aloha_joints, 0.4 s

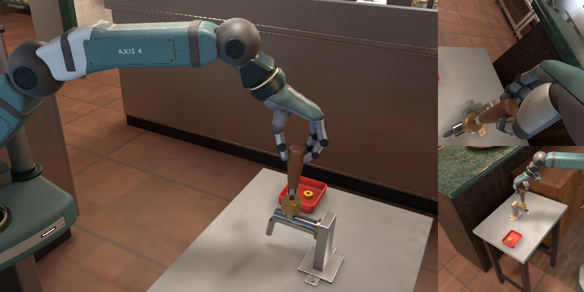R joints -34 33 53 56 -6, 623 387 1081, 4 -5 -100, 78 63 0, 22, tips 11 26 124, 25 62 125, 5 64 125. Torso joints 487. Camera 968 -238 1490, -57 66 -49, 76 65 -1
[-0.586, 0.584, 0.929, 0.979, -0.113, 0.23, 0.011, 0.026, 0.124, 0.025, 0.062, 0.125, 0.005, 0.064, 0.125, 0.487]

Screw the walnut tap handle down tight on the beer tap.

[-0.569, 0.562, 0.972, 0.955, 0.187, 0.08, 0.021, 0.054, 0.114, 0.022, 0.048, 0.120, 0.005, 0.050, 0.119, 0.487]
